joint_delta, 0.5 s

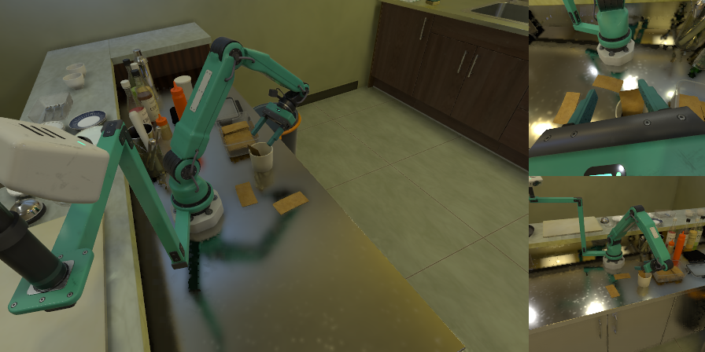R joints -31 35 96 108 -7, 263 158 985, -73 -44 -52, -57 82 11, 72. Camera 184 -698 1571, 6 74 -67, 98 -16 -8

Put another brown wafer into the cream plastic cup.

R688313718166396500
